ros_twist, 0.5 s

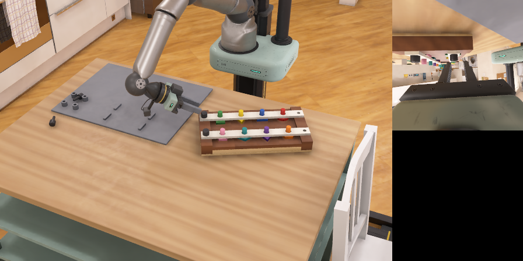R 550 50 89, -50 70 -52, -81 -59 -3, 30. Camera 1871 694 1098, -72 -35 -60, -43 90 -1

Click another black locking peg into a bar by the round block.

twist: {linear: {x: 0.022, y: -0.217, z: 0.018}, angular: {x: -0.23, y: -0.48, z: 0.21}}
gripper: {position: 0.022}
